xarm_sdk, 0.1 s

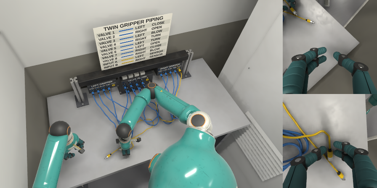R 361 -20 23, 0 -1 -100, -64 77 -1, 16, tips 0 -17 145, 12 16 146, -12 17 146. L 504 175 202, 1 0 -100, 0 100 0, 15, tips 0 17 146, 12 -16 146, -12 -15 147. Base. Camera 86 278 1128, 31 -49 -82, -83 -56 2
right.set_servo_cartesian([361.4, -20.2, 23.1, -179.7, -0.4, -140.0])
right.set_gripper_position(108)
right.move_thumb(0.0, -16.7, 144.9)
right.move_index(11.5, 16.2, 146.2)
right.move_middle(-11.5, 16.7, 146.0)
left.set_servo_cartesian([503.7, 175.3, 201.8, 179.8, 0.4, -179.8])
left.set_gripper_position(103)
left.move_thumb(0.0, 16.7, 145.9)
left.move_index(11.5, -16.0, 146.3)
left.move_middle(-11.5, -15.3, 146.7)
base.move(0.0, 0.0, 0.0)

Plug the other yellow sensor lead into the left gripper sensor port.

right.set_servo_cartesian([362.4, -20.3, 17.1, -179.7, -0.4, -140.0])
right.set_gripper_position(126)
right.move_thumb(0.0, -18.5, 145.0)
right.move_index(11.5, 17.0, 146.5)
right.move_middle(-11.5, 17.3, 146.2)
left.set_servo_cartesian([503.7, 175.4, 201.8, 179.8, 0.4, -179.8])
left.move_thumb(0.0, 17.5, 145.7)
left.move_index(11.5, -16.7, 146.5)
left.move_middle(-11.5, -15.2, 146.7)
